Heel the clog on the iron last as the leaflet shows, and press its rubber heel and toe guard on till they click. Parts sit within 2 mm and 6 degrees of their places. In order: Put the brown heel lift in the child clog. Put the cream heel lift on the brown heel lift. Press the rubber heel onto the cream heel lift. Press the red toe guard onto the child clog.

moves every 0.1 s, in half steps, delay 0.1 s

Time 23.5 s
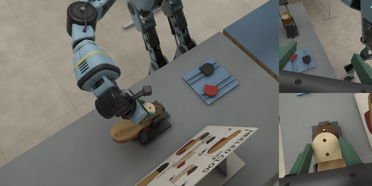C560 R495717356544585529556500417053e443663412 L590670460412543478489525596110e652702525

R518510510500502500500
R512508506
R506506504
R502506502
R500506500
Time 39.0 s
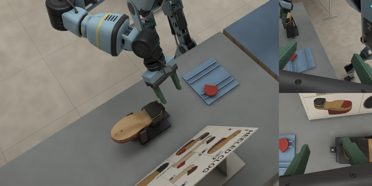C560 R519712368538585463431500428066e428661422 L590670460412543478489525596110e652702525

R589528550500468498500e553478471
R585540548500468498500e555484471
R581548546500470500500e561492469
R577554542500470500500
R571556539500472498500
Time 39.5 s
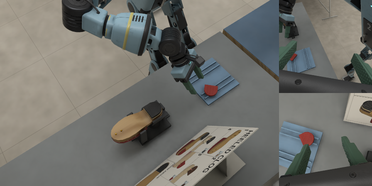C560 R543721381547585477456500410063e444655413 L590670460412543478489525596110e652702525

R559556535500478498500
R547550527500482498500
R534544519500486498500
R522538512500492500500
R510528506
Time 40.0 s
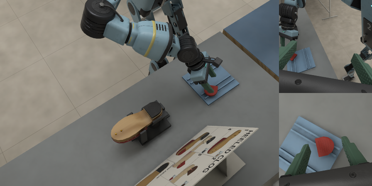C560 R557734390552584487474501403063e459657408 L590670460412543478489525596110e652702525

R504518500
hold
R498502500
hold
R500500500
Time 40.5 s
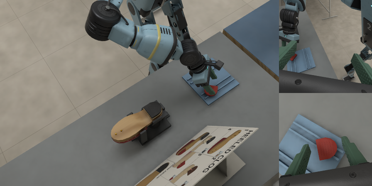C560 R559740391552585488476501403063e462658407 L590670460412543478489525596110e652702525

hold
R502508500498498498500
R502518500
R500528502500498500500
R502532502500498500500
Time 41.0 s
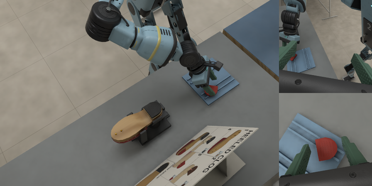C560 R559741391553584488477500403063e462659406 L590670460412543478489525596110e652702525

R502532500
R500528500
R500520500
R500512500
hold
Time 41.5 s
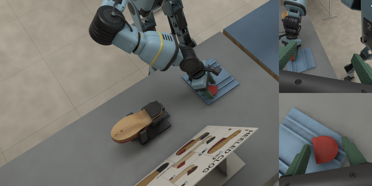C560 R560749391553584488478500402063e465663405 L590670460412543478489525596110e652702525

hold
hold
R500500500498500500473
hold
R500500500
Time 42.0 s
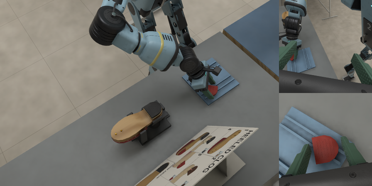C560 R560750391553584488478499402053e465663405 L590670460412543478489525596110e652702525

hold
hold
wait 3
R500490500e490500502
R500476500
R492456498
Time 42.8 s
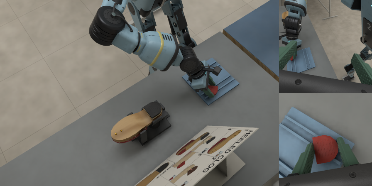C560 R560749391553584488478499402046e464663405 L590670460412543478489525596110e652702525

R484440494502502500500
R462430483502508500500
R441430473500514500500
R429434467500516500500
R425440464502516502500e425504531
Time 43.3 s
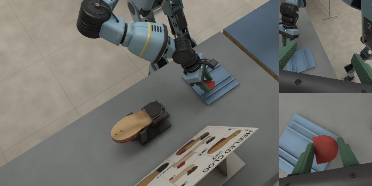C560 R554735388553584485474500403046e453657410 L591671460412543478489525596110e652702526

R423442464502518502500
R421444464502518500500
R421444462500518500500
R417452460500520502500
R415456458500520502500
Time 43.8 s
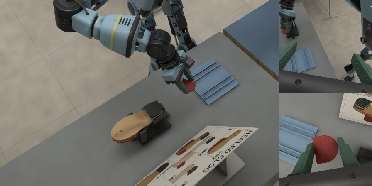C560 R530716377549584477457500410046e432659419 L590670460412543478489525596110e652702525

R413462458502520502500
R409472456502522502500
R407482456500522500500
R405492454500522500500
R405500454500522502500
